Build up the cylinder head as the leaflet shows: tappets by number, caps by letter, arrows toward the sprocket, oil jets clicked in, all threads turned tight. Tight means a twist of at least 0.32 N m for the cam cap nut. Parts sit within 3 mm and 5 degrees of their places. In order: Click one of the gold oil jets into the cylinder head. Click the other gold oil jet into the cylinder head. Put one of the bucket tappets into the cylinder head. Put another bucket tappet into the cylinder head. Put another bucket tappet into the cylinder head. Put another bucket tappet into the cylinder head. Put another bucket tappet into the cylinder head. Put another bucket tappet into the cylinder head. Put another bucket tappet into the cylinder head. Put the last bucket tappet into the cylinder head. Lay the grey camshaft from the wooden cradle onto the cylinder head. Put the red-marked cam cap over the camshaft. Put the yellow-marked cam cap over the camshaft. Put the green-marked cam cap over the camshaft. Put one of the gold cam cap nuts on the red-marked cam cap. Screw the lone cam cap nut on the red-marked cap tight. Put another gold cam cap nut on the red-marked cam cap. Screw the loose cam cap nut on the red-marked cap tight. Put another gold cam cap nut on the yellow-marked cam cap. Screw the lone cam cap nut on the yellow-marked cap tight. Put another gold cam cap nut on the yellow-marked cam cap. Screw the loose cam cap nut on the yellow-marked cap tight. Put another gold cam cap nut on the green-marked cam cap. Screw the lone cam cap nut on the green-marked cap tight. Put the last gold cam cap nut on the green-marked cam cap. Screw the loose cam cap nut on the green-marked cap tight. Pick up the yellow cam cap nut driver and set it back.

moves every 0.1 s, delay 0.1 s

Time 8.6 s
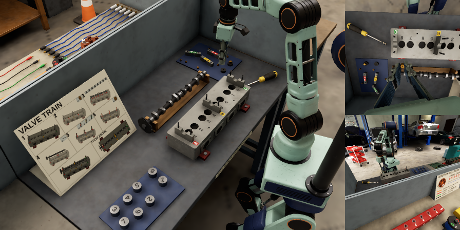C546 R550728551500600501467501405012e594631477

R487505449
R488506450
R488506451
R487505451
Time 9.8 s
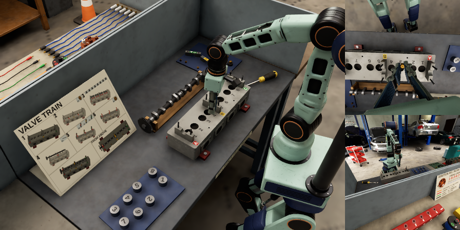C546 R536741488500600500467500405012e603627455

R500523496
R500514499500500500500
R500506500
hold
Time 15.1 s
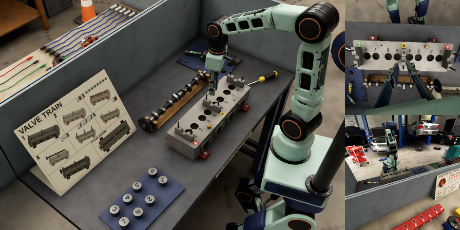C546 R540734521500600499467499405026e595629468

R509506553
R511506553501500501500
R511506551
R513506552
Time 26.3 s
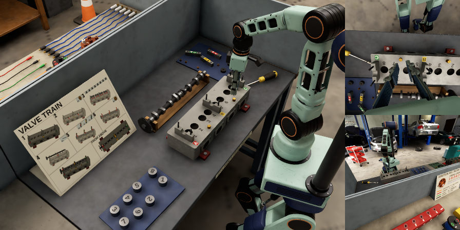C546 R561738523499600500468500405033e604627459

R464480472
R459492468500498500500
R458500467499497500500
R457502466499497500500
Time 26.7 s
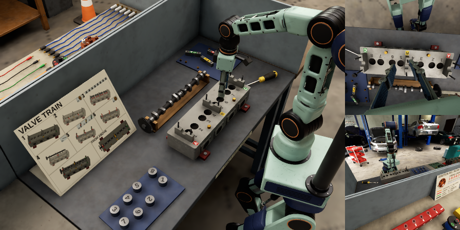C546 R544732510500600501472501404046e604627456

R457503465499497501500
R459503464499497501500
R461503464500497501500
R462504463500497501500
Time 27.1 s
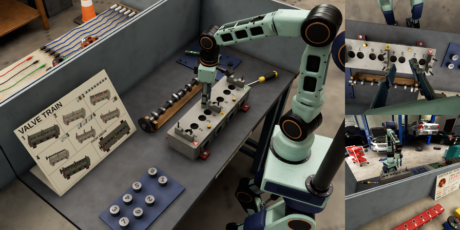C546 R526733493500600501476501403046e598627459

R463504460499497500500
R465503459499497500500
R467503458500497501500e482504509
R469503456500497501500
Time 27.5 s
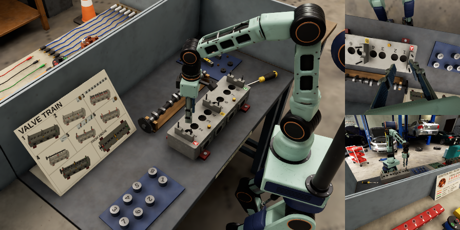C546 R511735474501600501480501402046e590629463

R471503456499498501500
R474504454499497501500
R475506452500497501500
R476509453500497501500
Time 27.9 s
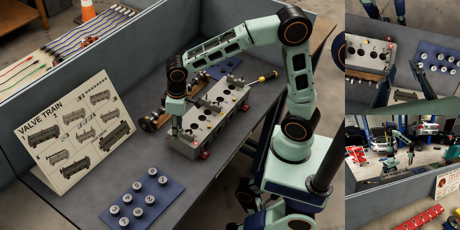C546 R500737454500600501484501401046e579632464

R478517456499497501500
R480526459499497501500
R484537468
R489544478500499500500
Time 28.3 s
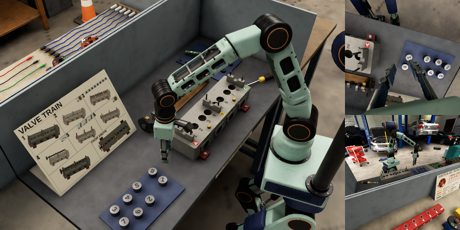C546 R491748436500600500488500401046e565638462

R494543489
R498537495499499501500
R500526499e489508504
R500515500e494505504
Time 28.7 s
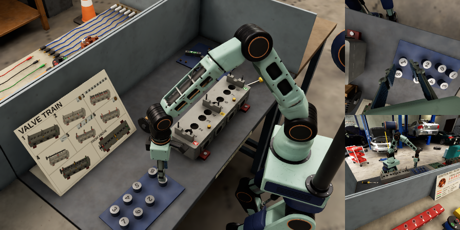C546 R490764432501600500489500401046e555644462

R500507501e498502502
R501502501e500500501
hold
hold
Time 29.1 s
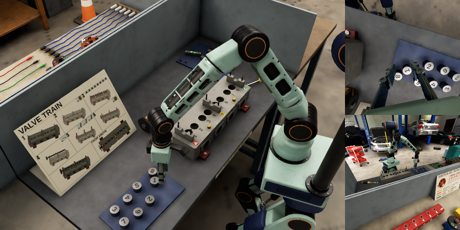C546 R490766432500600500489500401046e555645463

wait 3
R498500500500506500500
R496500500500514500500
R494499499501521500500
R493499499501527500500
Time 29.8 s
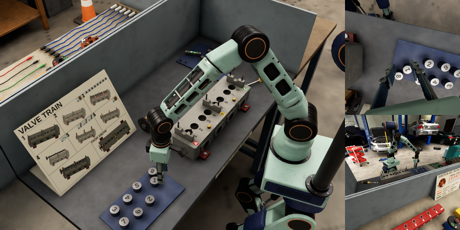C546 R489766432500600500475500403046e554645461

R492499499500531500500
R491499500500532500500
R491499499501531500500
R492499499501531500500
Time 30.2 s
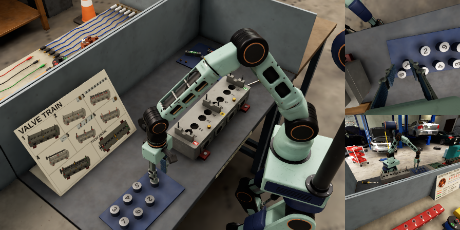C546 R485765432500600500434500425046e553646456

R493499499500527500500
R494500500500522500500
R496500500500515501500
R497500500500509501500
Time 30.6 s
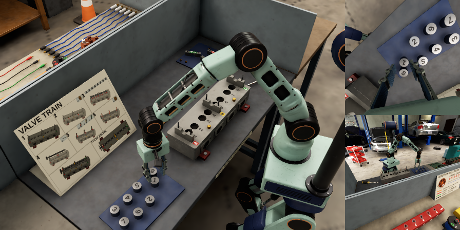C546 R482765432500600500411500455046e552647453

hold
hold
hold
hold
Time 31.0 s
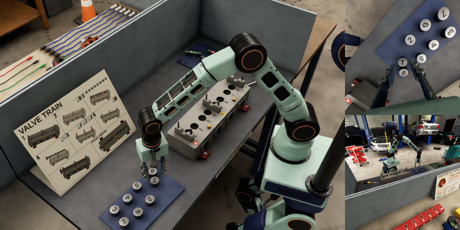C546 R482765431500600500409500460046e552647453

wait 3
R500507499
R500514498
R500515498
R500512498e493506502
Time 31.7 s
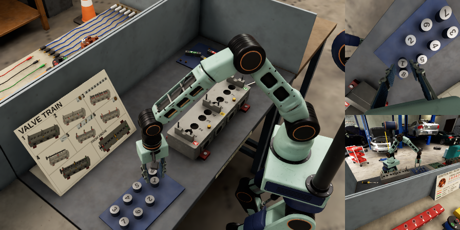C546 R482769431500600500409500460046e550648452

R500507499
hold
hold
R500499500500500500478
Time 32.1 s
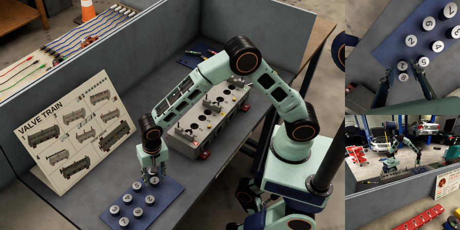C546 R482771431500600500409500459046e549649453

hold
hold
hold
hold
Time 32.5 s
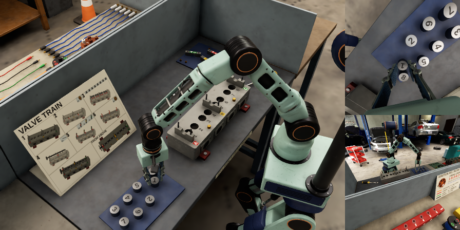C546 R482771431500600500409500459033e549649453

hold
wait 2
R500490500
R500479500500501500500
R502466503500502500500
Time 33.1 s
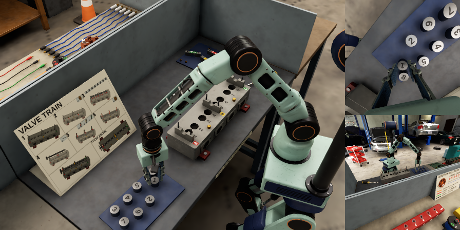C546 R482768431500600500408500460032e551647453

R505458506500504499500
R509454512500508499500
R513455519500512499500
R518461526500516499500
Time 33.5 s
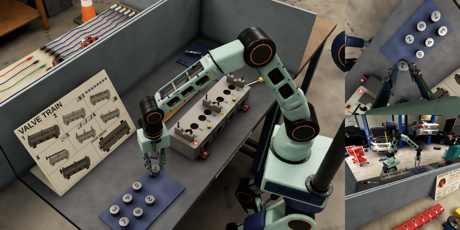C546 R484749435500600500405500469032e562639455

R523467532501520499500
R526474537501523500500
R528481538500524499500
R528486540500525499500
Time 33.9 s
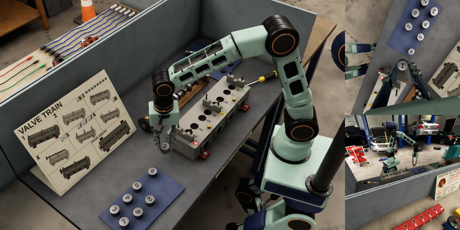C546 R495736450499600500400499500032e577632456

R529489541501526499500
R530492541501526499500
R529498540501525499500
R526512536500522499500
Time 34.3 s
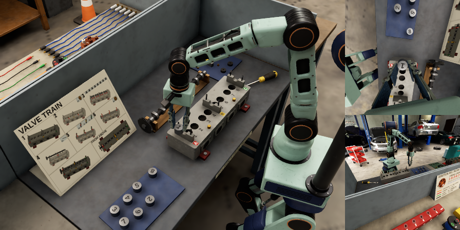C546 R507732468500600500408500539032e589629457

R521526529500519499500
R512533518501512500500
R505531508501504500500
R502524502501501500500
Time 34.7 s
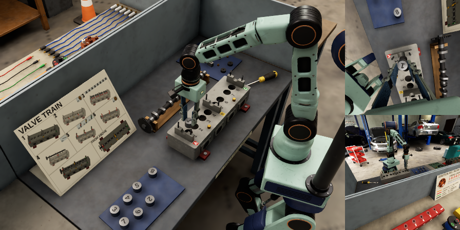C546 R514743479500600500419500559032e587630460

R501515500
R500506499
hold
hold
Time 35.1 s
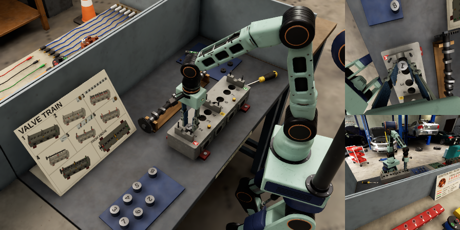C546 R515749479500600500420500559032e585630460

hold
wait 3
R499504500
R498509500
R498511500
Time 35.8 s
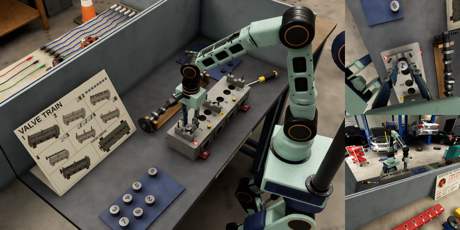C546 R514750479500600500419500559032e583630460

R500510500
R501512501
R502512502
R503510504
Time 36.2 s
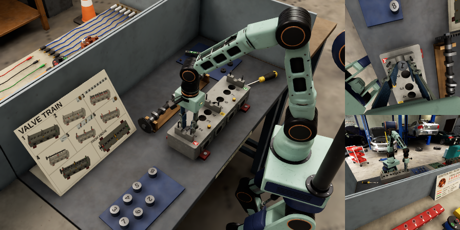C546 R513753478499600500419499559033e582631461

hold
hold
R504503504
R504501504
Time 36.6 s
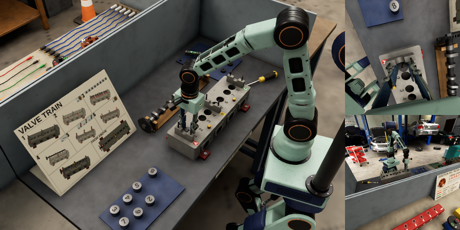C546 R513754478499600499419499559032e581631461

R503500504
R503499503
hold
hold
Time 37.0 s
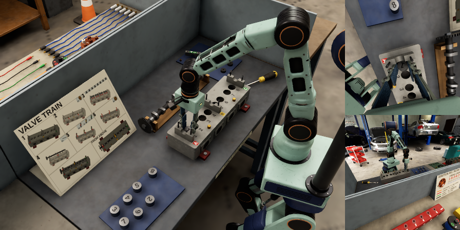C546 R513753479499600500419500559032e582631461

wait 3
R501496502
R501491502
R500488500499500500500
R500490500498500501500
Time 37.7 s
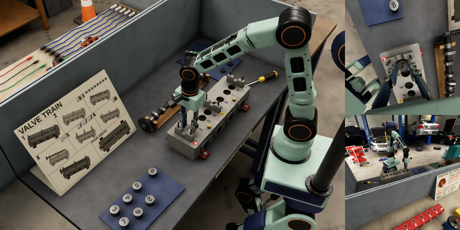C546 R514750479500600500419500559032e583630460

R501494501495500504500
R502498501491500507500
R502500502488500509500
R501500502487500510500
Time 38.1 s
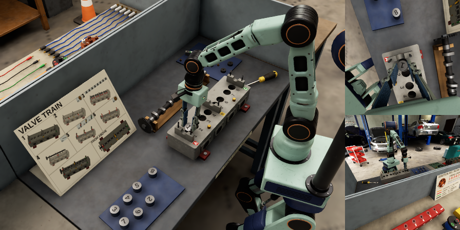C546 R514749480489598485419500559032e587630462

R502500502486500511500
R502500503486500511500
R501501503486500511500
R501501502486500510500
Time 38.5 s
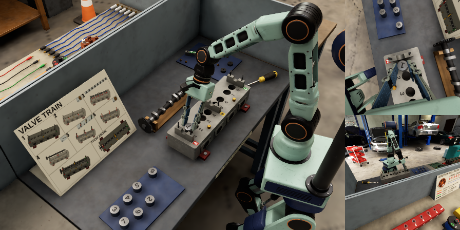C546 R515749481476591467419500559032e589630466

R501500502488500509500
R501500502491500507500
R501500501494500505500
R501500501496500503500
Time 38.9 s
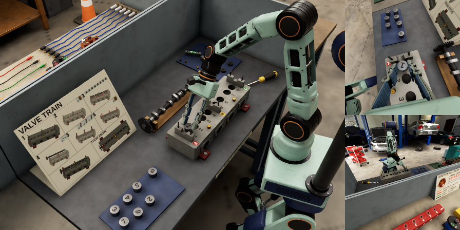C546 R515749481466582454419500559032e587631472

hold
hold
hold
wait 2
R500504500
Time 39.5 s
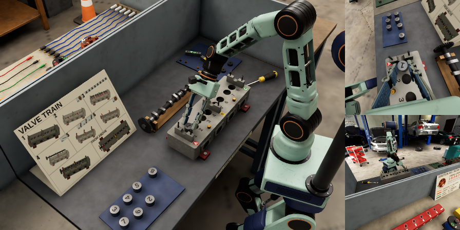C546 R516749482466581452419500559032e586632473

R501507500
R501508500
R500507501
R500507500
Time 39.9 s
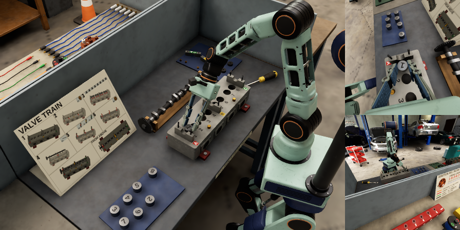C546 R516752482466581452419501559032e585632474

R500507500
R500508501
R501509502
hold
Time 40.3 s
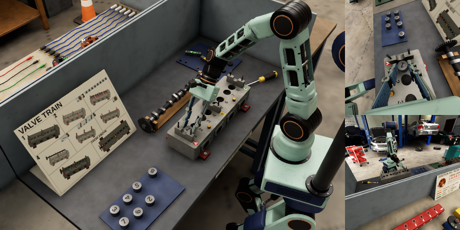C546 R515754481465580452419500559033e583633476

hold
R502504504501501499500
hold
hold
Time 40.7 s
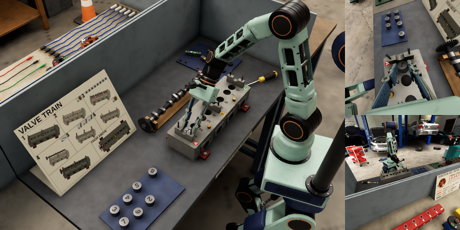C546 R515754481465580452419500559032e583633476

R503498504
R503492504
R501487502
R498487502500500501500
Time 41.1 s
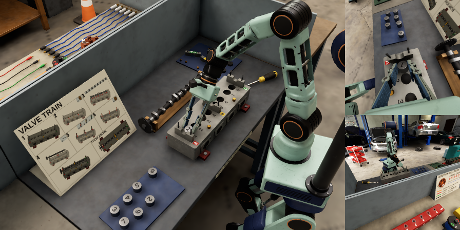C546 R516752482465581453420500559032e586632474

R493492508497500503500
R489497515495500504500
R487501517494500504500
R488501516494500505500
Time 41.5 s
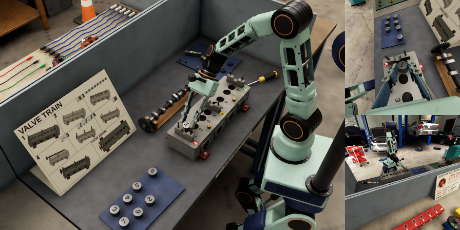C546 R512749486463577449419500559032e582634479

R491501512495500504500
R495501508497500502500e498506513
R497500504
R499500502500501501500
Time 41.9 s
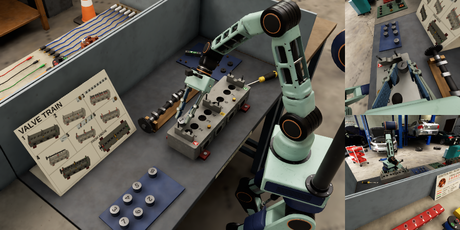C546 R509750491460572444419501559032e580638485

hold
hold
hold
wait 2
R500503500
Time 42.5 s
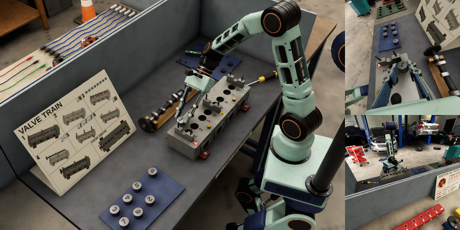C546 R509750491459572444420500560032e580637485

R501506500500499500508
R502506501
R502503503
R502502504
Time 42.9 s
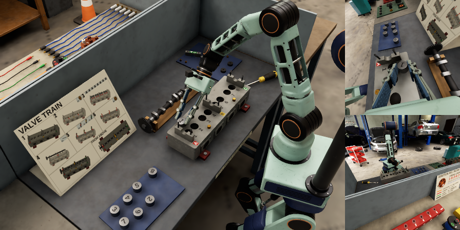C546 R509752491459572444419500559032e579638486

R502502504
R502502502
hold
hold
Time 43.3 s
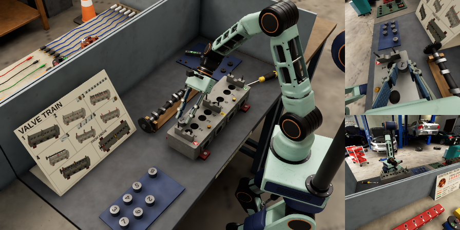C546 R510752492459572444419500559033e579639487

hold
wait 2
R500501500500500500513
hold
hold
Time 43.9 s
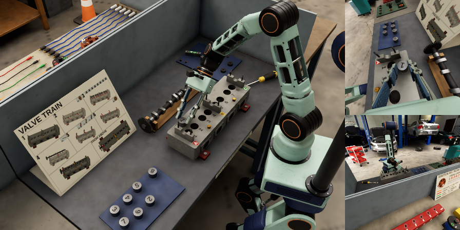C546 R510753492459572444419500559045e579639487

hold
hold
hold
R499500499503500497500
R499500499506500495500
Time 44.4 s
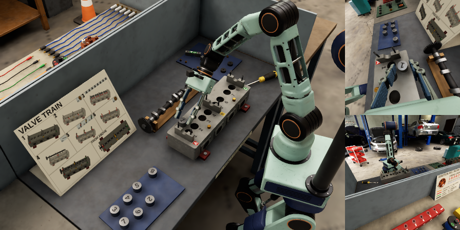C546 R510753492460573445419500559046e579638486

R499499498510500492500
R499499498513500490500
R498499497515500488500
R498500497515500488500
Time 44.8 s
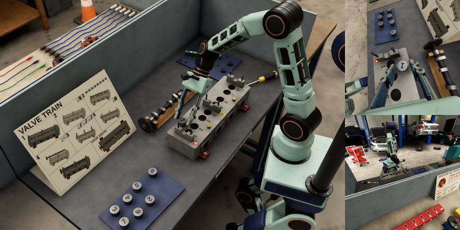C546 R509752491471587460419501559046e580635476

R497499497516500488500
R498499498516500488500
R498499498515500488500
R498499498514500489500
